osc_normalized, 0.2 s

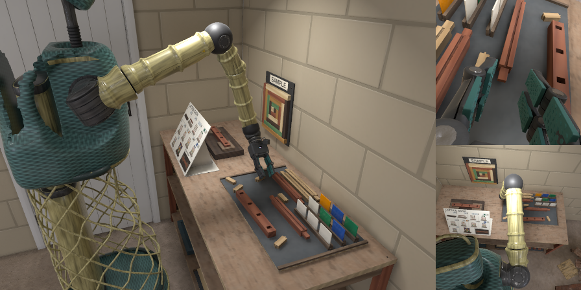R 748 -275 922, 0 -75 -66, -100 1 0, 39. Base. Camera 125 -1334 1670, 31 84 -44, 94 -35 -2

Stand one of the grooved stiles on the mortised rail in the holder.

[0.005, -0.236, -0.057, -0.087, 0.003, -0.005, 0.31, 0.000, 0.000, 0.000]
